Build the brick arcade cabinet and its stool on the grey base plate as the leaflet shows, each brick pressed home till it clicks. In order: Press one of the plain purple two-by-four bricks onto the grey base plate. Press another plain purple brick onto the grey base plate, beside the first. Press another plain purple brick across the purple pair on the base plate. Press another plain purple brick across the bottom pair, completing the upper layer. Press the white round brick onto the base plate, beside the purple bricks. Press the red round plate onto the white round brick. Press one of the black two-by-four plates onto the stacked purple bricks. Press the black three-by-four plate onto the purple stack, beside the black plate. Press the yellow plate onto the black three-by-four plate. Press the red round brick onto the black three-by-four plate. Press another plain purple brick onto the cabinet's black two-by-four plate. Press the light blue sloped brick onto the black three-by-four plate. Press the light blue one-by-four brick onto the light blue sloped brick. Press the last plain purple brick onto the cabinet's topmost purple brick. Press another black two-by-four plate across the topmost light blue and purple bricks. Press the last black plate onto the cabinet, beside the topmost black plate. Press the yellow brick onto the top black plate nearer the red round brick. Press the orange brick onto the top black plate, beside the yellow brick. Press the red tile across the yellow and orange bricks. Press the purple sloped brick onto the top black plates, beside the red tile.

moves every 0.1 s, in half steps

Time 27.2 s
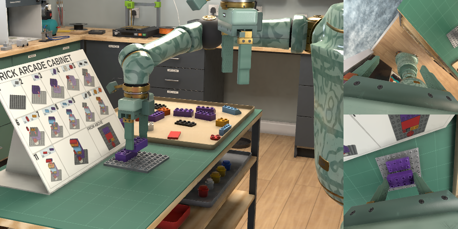C514 R475613604500600499541501591063e523545657 L528550518499600500484500599110e582505470

R502504501
R504510500
R504516500
R502518501
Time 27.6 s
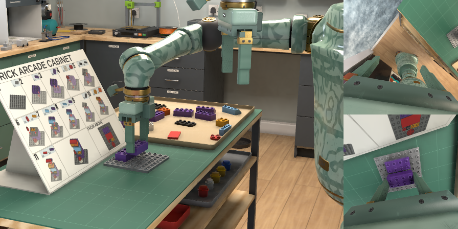C514 R475616604500600499541501591063e523547657 L528550518499600500484500599110e582505470

R500520500
R500520500
R500514500
R500508500
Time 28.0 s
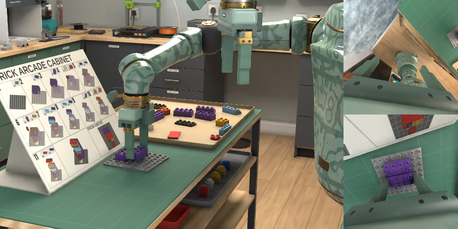C514 R475619604500600499541501591063e523549657 L528550518499600500484500599110e582505470

R502504501
R502504501
hold
R500502500
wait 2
